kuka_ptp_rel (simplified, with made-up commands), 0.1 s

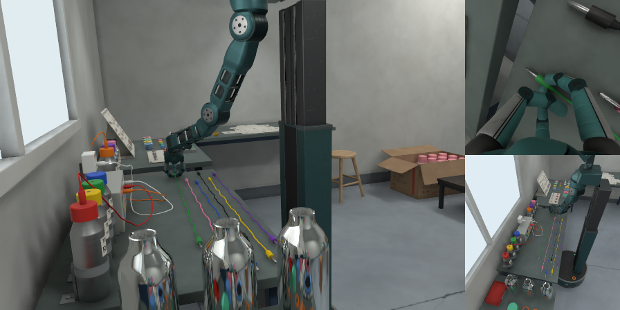R joints 51 23 46 -79 -39 -84, 323 -478 18, -2 -45 -89, 5 89 -45, 22, tips 0 30 107, 11 7 152, -12 7 152. Torso joints 763. Base. Camera 497 1277 447, -25 -95 -20, -96 26 -5

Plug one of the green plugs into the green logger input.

PTP_REL {A1 -0.33, A2 -1.27, A3 4.00, A4 2.50, A5 -0.95, A6 -3.61}
GRIP(6.4)
